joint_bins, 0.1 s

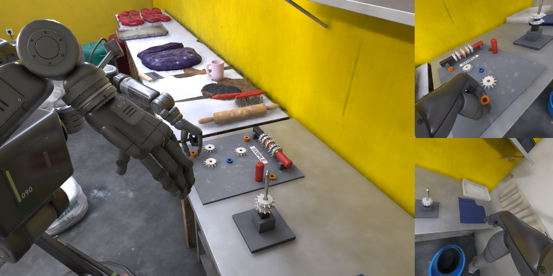R joints 130 24 -80 68 -95 98 -137, 550 -131 424, 0 0 -100, 100 0 0, 96, tips 15 -12 123, 21 106 124, 4 106 125, -13 107 122, -28 104 102. L joints 94 104 -99 123 72 -39 50, 392 421 42, 14 -35 -93, -95 -31 -2, 9, tips 15 -30 125, 16 -64 126, 7 -44 70, -10 -40 62, -21 -40 56. Torso joints 240. Base. Camera 750 -445 731, -27 79 -55, 95 30 -4

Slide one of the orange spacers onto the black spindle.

128 128 128 128 128 128 128 255 128 128 128 128 128 128 128 128 128 128 128 128 128 128 128 131 120 135 127 129 119 134 0 128 128 128 128 128 128 128 128 126 128 127 127 128 128 127 128 128 128 128
